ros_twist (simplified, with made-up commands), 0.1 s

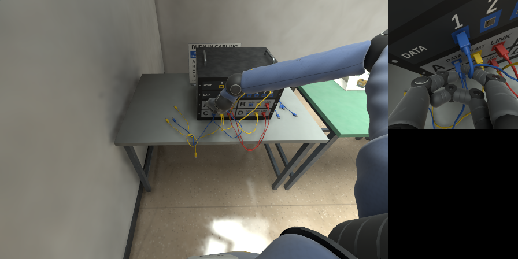R 866 -318 939, 70 -8 -70, -46 -81 -36, 0, tips 0 0 168, 15 26 179, -15 -24 120. Base. Head -14 46. Camera 133 -26 1573, 67 -16 -72, -24 -97 0

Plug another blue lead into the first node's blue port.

twist: {linear: {x: 0.021, y: 0.005, z: 0.001}, angular: {x: 0.00, y: 0.00, z: 0.00}}
gripper: {position: 0.000}
thumb: {thumb_x: 0.000, thumb_y: 0.000, thumb_z: 0.000}
index: {index_x: 0.000, index_y: 0.000, index_z: 0.000}
middle: {middle_x: 0.000, middle_y: 0.000, middle_z: 0.000}
cmd_vel: {linear: {x: 0.000, y: 0.000}, angular: {z: 0.00}}
head: {pan: 0.00, tilt: 0.00}
